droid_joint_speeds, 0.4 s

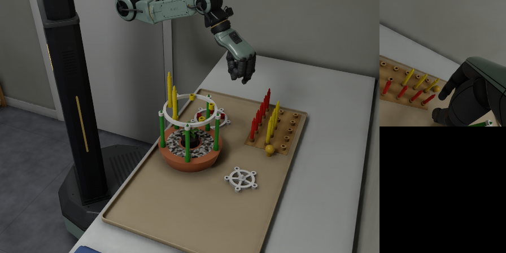R joints 58 10 101 -4 -73 5, 382 -478 222, 0 -2 -100, 45 -89 1, 8, tips 19 37 148, 21 76 150, 8 52 89, -13 49 79. Torso joints 825. Base. Camera -198 -1506 907, 29 74 -60, 93 -37 0

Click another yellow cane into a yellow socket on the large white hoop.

[-0.18, 0.43, -0.86, 0.08, 0.40, -0.12, 0.93, 0.000, 0.000, 0.000, 0.000, 0.000, 0.000, 0.000, 0.000, 0.000, 0.000, 0.000, 0.000, 0.000, 0.000, 0.000, 0.000]
